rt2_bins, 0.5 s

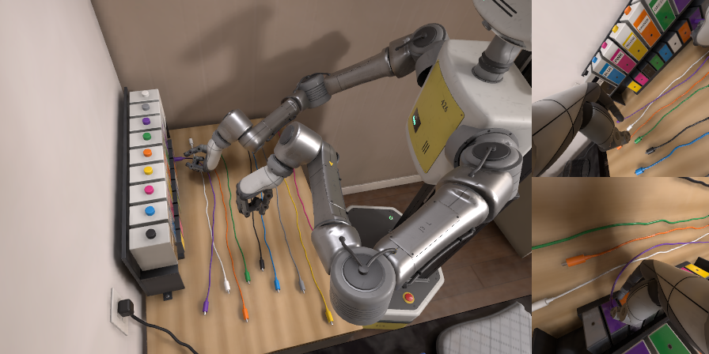R 814 -62 61, 91 -21 -36, -13 67 -73, 9, tips 16 33 134, 17 67 135, 7 49 68, -11 46 60. L 579 215 197, -7 25 -96, -97 -26 0, 11, tips 15 -31 134, 17 -70 136, 7 -47 81, -11 -43 71. Base. Camera 568 691 966, -2 -61 -79, -100 -3 4

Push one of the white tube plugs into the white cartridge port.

0 106 121 135 165 126 69 227 128 128 128 128 129 128 128 127 135 128 126 136 128 128 128 128 128 128 227 128 128 128 128 128 128 128 128 128 128 128 128 128 128 128
